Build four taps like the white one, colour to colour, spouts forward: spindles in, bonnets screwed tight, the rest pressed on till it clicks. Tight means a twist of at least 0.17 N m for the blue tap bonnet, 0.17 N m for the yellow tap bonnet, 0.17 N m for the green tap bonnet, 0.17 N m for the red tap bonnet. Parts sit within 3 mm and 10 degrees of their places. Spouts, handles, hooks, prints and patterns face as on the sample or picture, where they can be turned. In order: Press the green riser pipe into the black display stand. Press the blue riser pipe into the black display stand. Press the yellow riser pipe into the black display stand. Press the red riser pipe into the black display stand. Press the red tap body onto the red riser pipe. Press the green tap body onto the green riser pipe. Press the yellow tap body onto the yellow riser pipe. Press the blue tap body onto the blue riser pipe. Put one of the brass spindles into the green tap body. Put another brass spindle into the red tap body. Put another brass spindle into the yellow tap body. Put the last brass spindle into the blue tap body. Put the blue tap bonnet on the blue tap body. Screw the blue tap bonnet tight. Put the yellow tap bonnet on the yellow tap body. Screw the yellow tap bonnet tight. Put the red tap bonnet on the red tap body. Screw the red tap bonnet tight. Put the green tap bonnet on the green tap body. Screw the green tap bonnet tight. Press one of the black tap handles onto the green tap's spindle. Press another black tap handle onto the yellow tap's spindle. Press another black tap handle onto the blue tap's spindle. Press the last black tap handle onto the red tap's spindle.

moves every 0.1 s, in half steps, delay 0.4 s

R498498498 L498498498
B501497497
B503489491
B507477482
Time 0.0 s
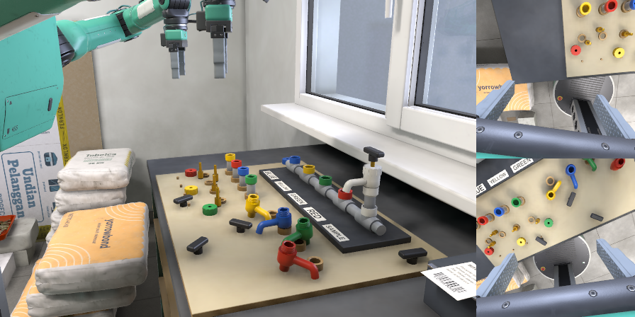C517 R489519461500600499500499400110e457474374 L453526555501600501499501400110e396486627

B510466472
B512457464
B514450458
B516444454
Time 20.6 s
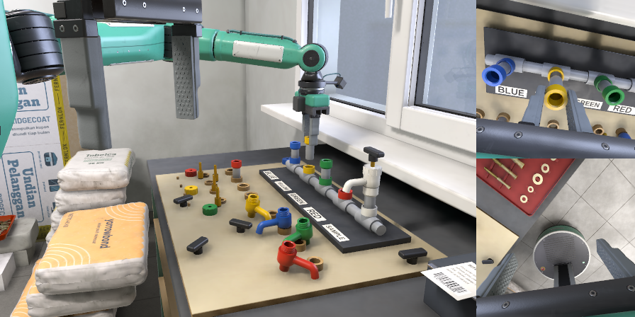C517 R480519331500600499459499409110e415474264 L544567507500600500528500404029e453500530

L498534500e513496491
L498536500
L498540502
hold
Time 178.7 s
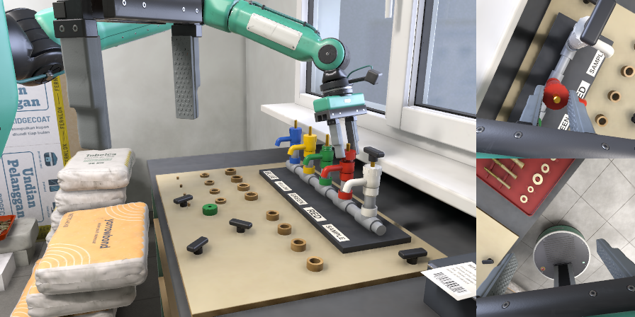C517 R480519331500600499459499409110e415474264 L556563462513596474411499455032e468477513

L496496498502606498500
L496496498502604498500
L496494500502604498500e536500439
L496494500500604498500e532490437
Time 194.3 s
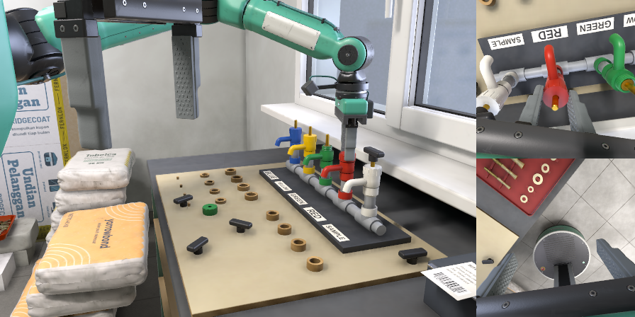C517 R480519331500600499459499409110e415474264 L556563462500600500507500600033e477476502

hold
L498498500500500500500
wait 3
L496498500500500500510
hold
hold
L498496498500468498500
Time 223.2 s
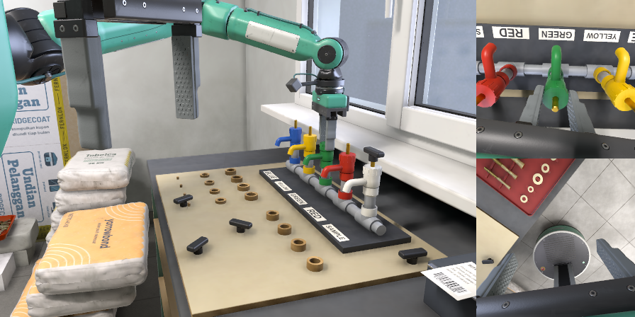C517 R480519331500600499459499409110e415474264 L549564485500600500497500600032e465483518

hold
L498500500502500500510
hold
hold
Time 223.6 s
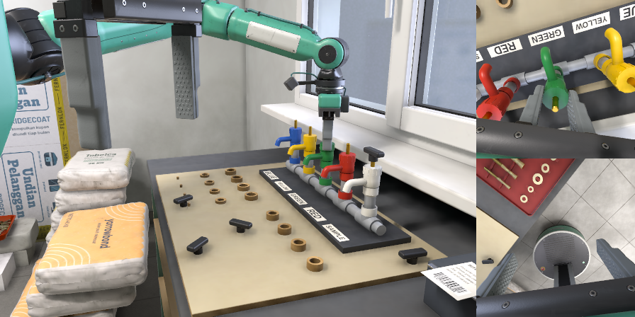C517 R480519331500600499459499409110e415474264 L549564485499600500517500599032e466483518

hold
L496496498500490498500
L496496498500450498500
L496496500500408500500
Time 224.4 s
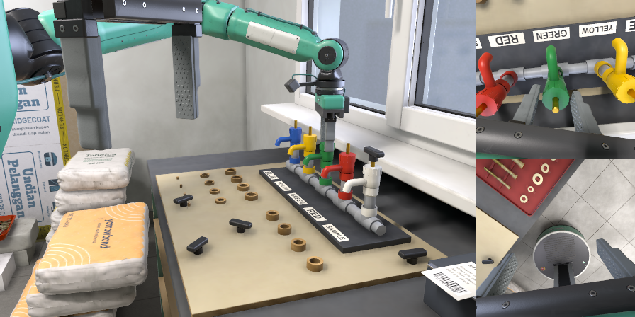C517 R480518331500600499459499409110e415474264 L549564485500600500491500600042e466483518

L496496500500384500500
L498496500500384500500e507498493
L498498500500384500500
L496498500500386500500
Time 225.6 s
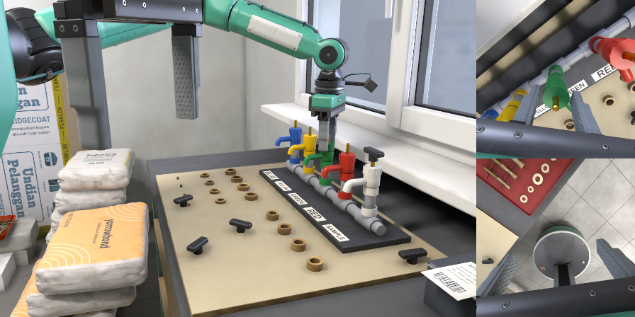C517 R480519331500600499459499409110e415474264 L549564485499600500460500408042e467476514

L498496498500384498500
L496496498500386498500
L496496500500386500500
L498496500500384500500e513476471
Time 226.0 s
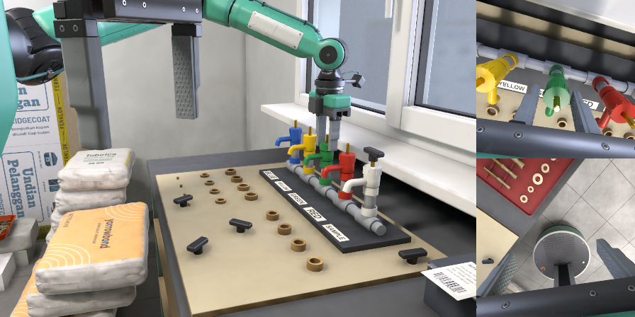C517 R480519331500600499459499409110e415474264 L549564485499600500545500411042e467473513

L498496500500384498500
L496496500500394498484
L496496500500434500500
hold
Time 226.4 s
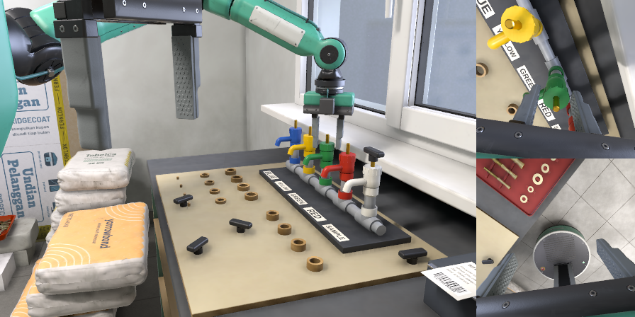C517 R480519331500600499459499409110e415474264 L549564485499600500598501478042e469468509

hold
L498496500500508498500
L498496498500546498493
L498496498500586500504
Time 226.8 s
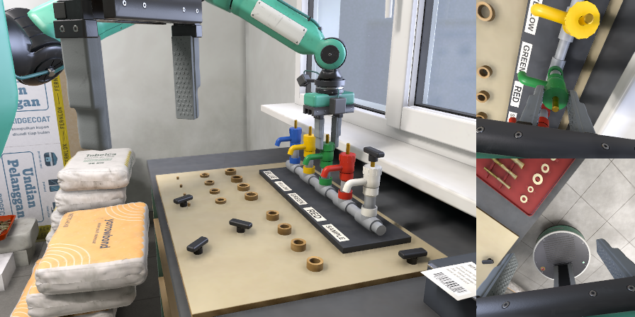C517 R480519331500600499459499409110e415474264 L549564485499600500592501540032e470463505

L496498500500604500500e501522512
L496498500500608500500
L496498498500608500500
L496498498500606500500
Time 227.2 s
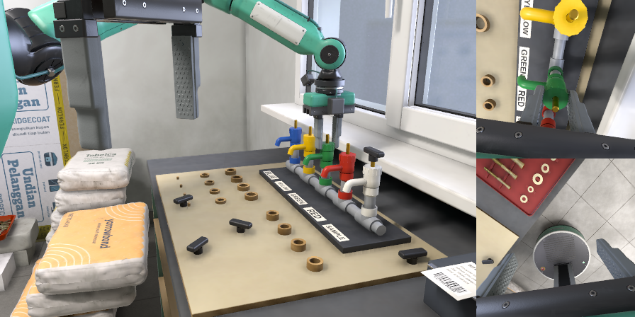C517 R480519331500600499459499409110e415474264 L549564485500600500599500516032e469464506

L496498500500606500500
L494498499500608502500
L494498499500608502500
L494498499500608502500
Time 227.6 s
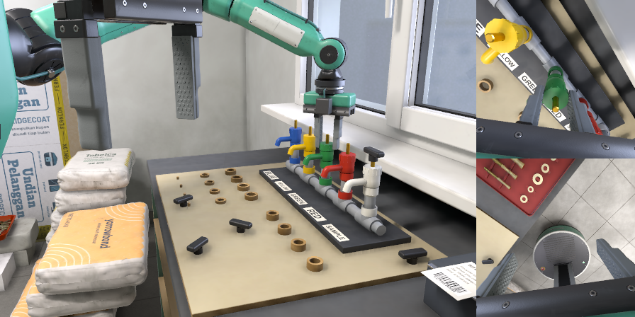C517 R480519331500600499459499409110e415474264 L550564485500600500579500439032e468469510

L494498499500608502500
L494498499502606500500
L494498499502606500500
L494498501502608502500
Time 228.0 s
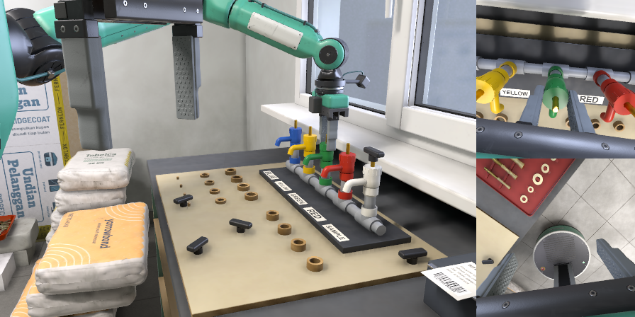C517 R480519331500600499459499409110e415474264 L550564485500600500509500400032e467474513

L494498501502608500500
L494500501502608500500
L496500502502608500500
L496500502502606500500
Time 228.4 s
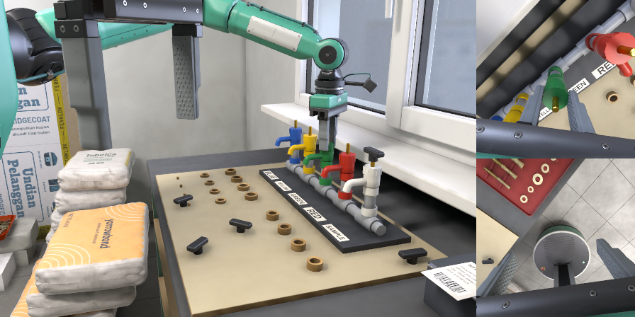C517 R480519331500600499459499409110e415474264 L550564485500600499434500425032e466478515

L496500502500606500500
L496500502500608500500
L496500502500608500500
L496500500500604500500
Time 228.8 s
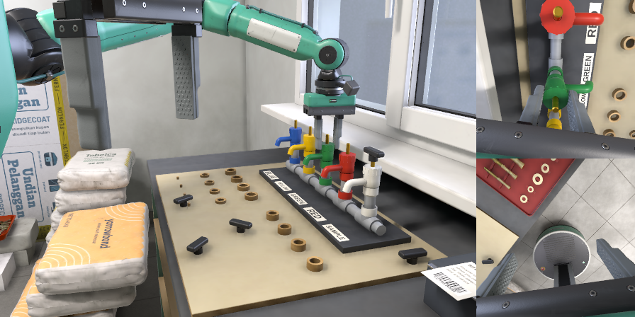C517 R480519331500600499459499409110e415474264 L550564485500600499400500498032e466480516

L496500500500590500500
L496500500500576500500
L496500500500572500500
L496500500500566500500
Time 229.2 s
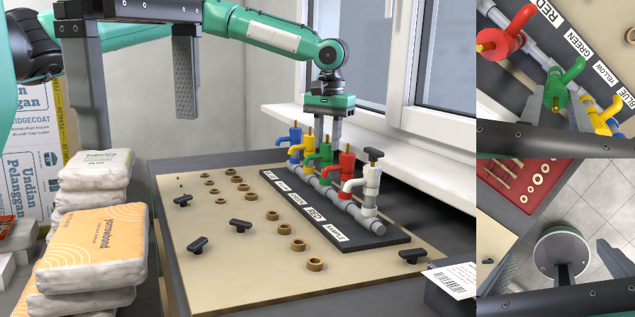C517 R480519331500600499459499409110e415474264 L549564485499600500430500571032e466482517

L496500500500542500500
L496500500500518500490
hold
hold
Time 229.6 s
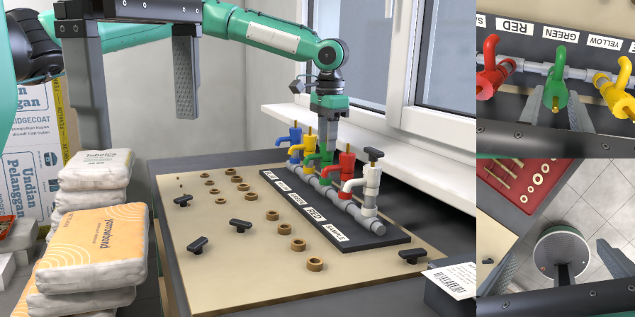C517 R480519331500600499459499409110e415474264 L549564485500600500480500598033e466483518

hold
hold
L496498500500502500510
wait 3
L496482498
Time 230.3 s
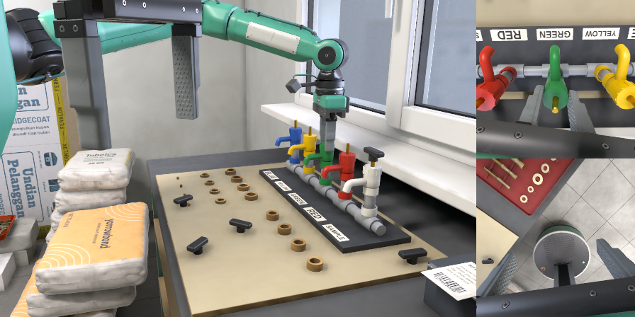C517 R480519331500600499459499409110e415474264 L549564485500600500492500600033e466483518

L498458498
L493444493500498500500
L479446486500492500500
L459470470500482500518
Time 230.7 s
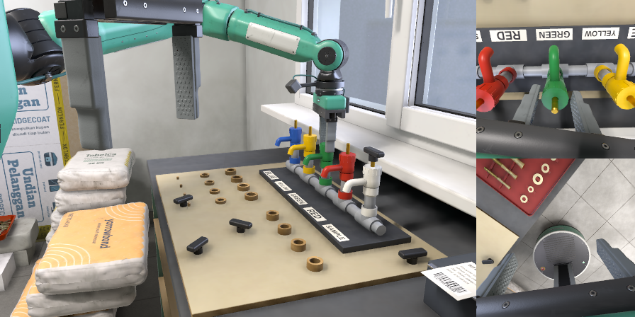C517 R480519331500600499459499409110e415474264 L549565485500600500492500600043e466483518

L435506449500470500500
L420534438500460502500
L414548433500456502500
L414552433500454500500
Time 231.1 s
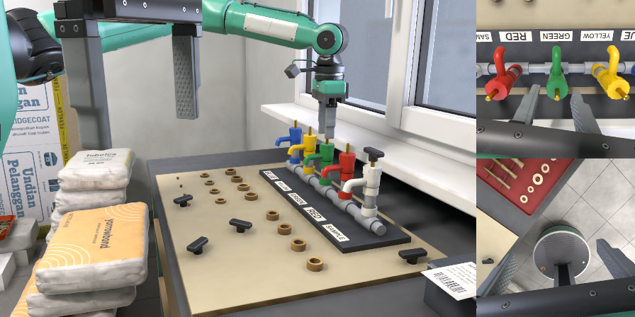C517 R480519331500600499459499409110e415474264 L548555484500600500490500599043e463481520

L414554433500450500500e497516506
L414556433500450500500e506512499
L416556436500452500500
L418554436500454500500
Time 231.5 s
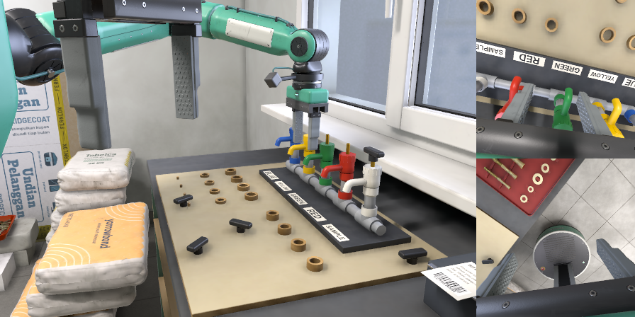C517 R480518331500600499459499409110e415474264 L532561471500600500463500593061e458484524

L421554440500458500500
L435550449500466500500e538476461
L450542461498476502500e536474461
L466530475498486500500e527484470
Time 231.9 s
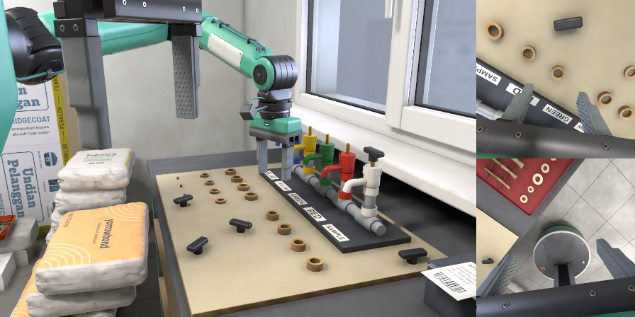C517 R480518331500600499459499409110e415474264 L514573457500600500432500573061e458486525

L483520488500494500500e520488478
L492510497e514490483
hold
hold
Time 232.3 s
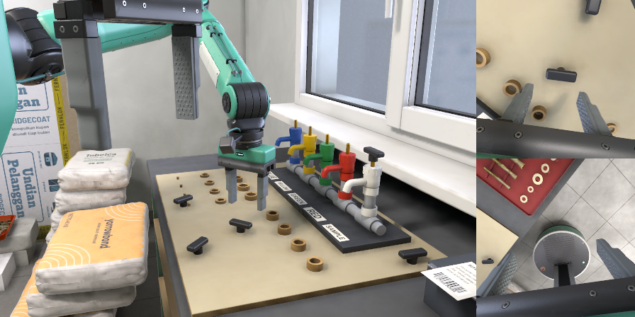C517 R480519331500600499459499409110e415474264 L499585445500600500415500553061e465482518

hold
hold
hold
hold
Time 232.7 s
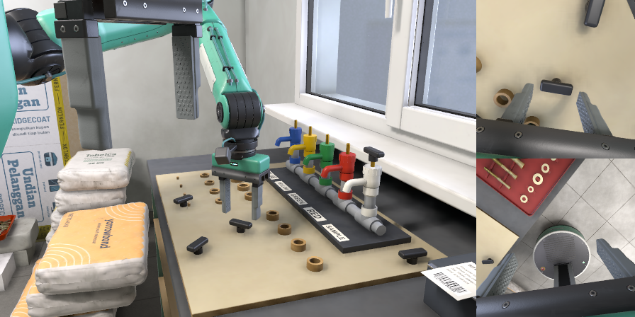C517 R480519331500600499459499409110e415474264 L497588444500600500414500551061e468481515

L498496498
hold
L498498500
hold
L498498500
L496508500
L494526501500502498500e518498480
L496534504e523492474
L498526502e521490474
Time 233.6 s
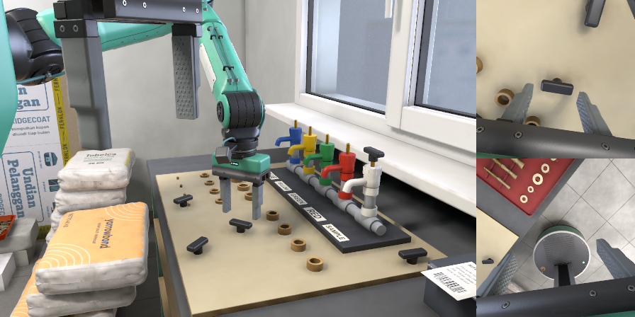C517 R480519331500600499459499409110e415474264 L497588444499600500414500551061e468481515

L498514500e516492477
Le509496487
L498498500500500500460
L498498500500500500460
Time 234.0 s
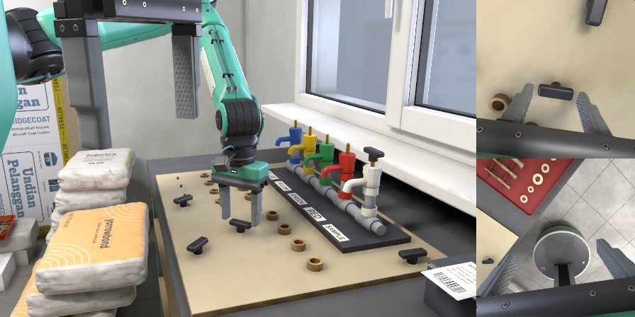C517 R480518331500600499459499409110e415474264 L497593444500600500414500552061e470480512

L498498500500500500460
L498498500500500500490
L498498500500500498490
L496496500500500498490
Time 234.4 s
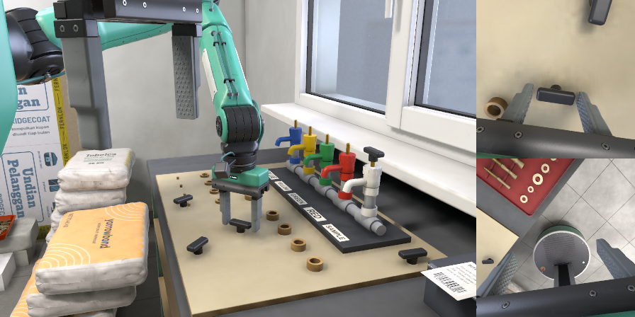C517 R480518331500600499459499409110e415474264 L497595444500600500414500552055e472479510

L498480500500490500500
L500452500500474500500
L511422509500452500500
L526396523500422500500
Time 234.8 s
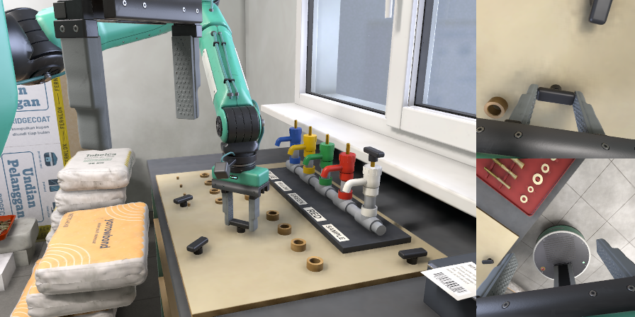C517 R480519331500600499459499409110e415474264 L497595444500600500414500552049e472479510

L545392538500402500500e449498545
L561404552500392500500e461502532
L576420562500386500500e476494516
L584434566502384500500e489490505
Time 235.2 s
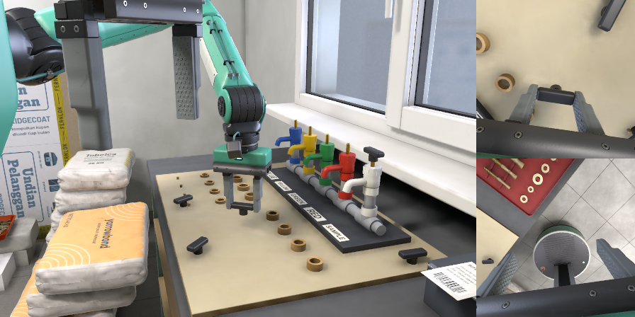C517 R480519331500600499459499409110e415474264 L499583446500600500403501526049e467477515

L588444571502384500500
L589446573500386498500
L589448573500392498500
L589450573502398498500
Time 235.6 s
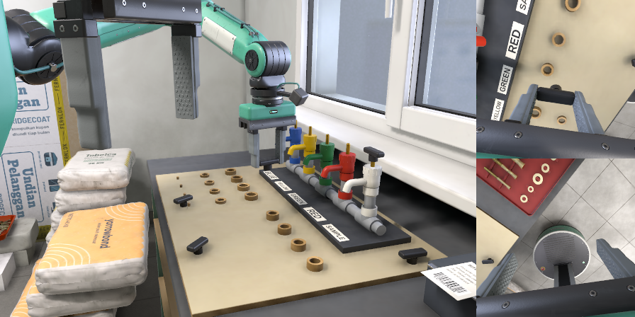C517 R480519331500600499459499409110e415474264 L514563458500600499416500445049e456477524

L580460564502414498500
L565470551500438498500
L545484536500462498500
L524496520502484498500
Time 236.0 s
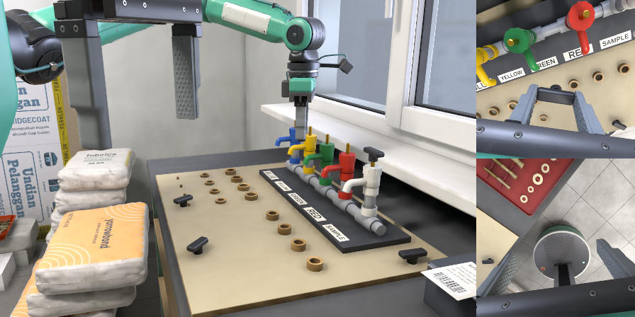C517 R480519331500600499459499409110e415474264 L535552474500600499486499401049e457473522

L507502509
L500500502
hold
hold
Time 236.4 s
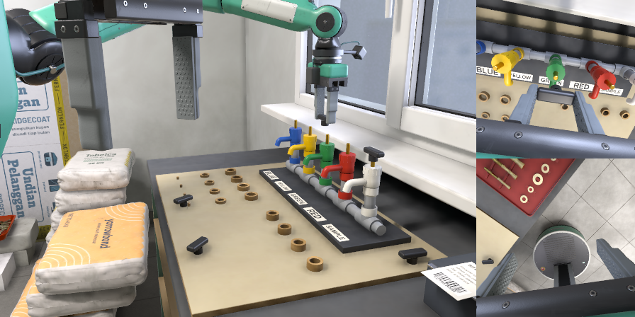C517 R480519331500600499459499409110e415474264 L548547484500600500528500404049e462469516

L498508498
L500518496498500500500
L500522498
L498522498
L496522498
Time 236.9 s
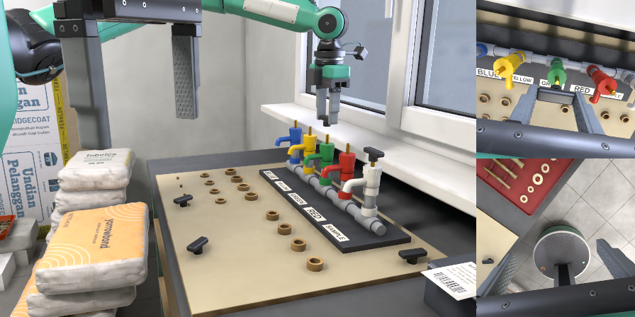C517 R480519331500600499459499409110e415474264 L549548485500600500528500404049e463469515

L496524500
L498534500
L496542500
L496546502
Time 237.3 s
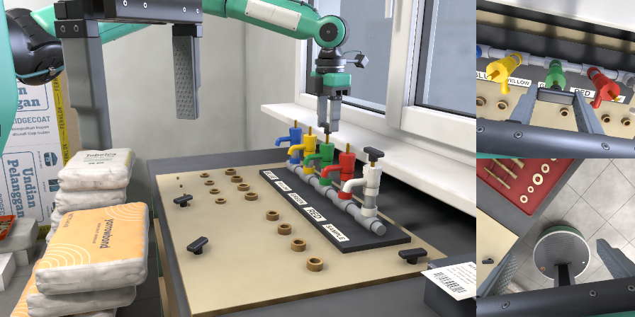C517 R480519331500600499459499409110e415474264 L549553485500600500528500404049e464470514

hold
hold
hold
L496522502
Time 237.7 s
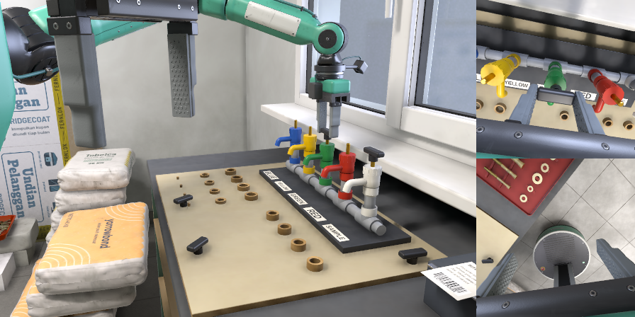C517 R479518331500600499459500409110e415474264 L549556485501600500528500404049e466471513

L496502500500500500510
L496498498
L496494498
hold
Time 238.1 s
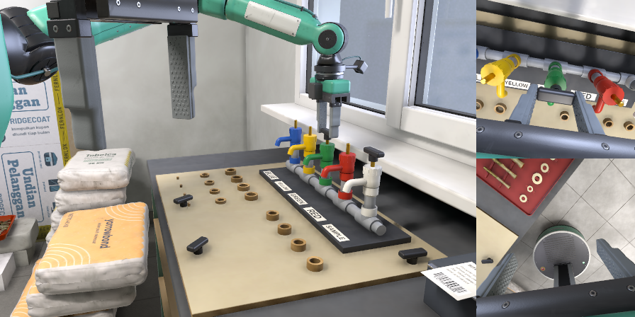C517 R479518331500600500459500409110e415474264 L549556484501600500528500404049e466471513

L492486499
L490474499500504500500
L482462498500508500503
L444476497500516500500
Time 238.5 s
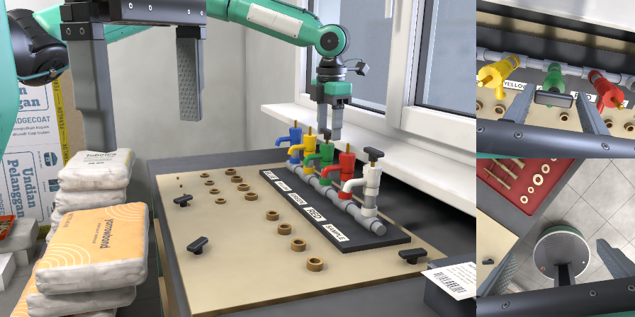C517 R481519331500600499459499409110e415474264 L550557484500600501528500404059e465471514

L408500497500526500500
L404518497500530500500
L416526496500528502500
L424530495500526502500e457586546
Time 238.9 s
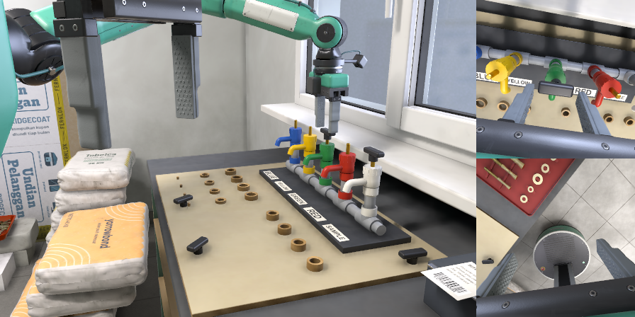C517 R480519331500600499459499409110e415474264 L548552484501600500525500403060e463470516

L434528496500524502500e458642544
L448522493500520502500e472670523
L456518494500516502500e480642504
L454518500502514502500
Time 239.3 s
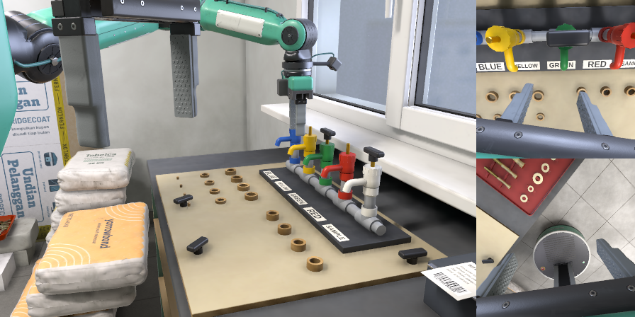C517 R480518331500600499459499409110e415474264 L529554484501600500505500400062e449481530

L456514498502514500500
L458512498502514500500
L456516498500516502500
L434528496500526502500e458548502
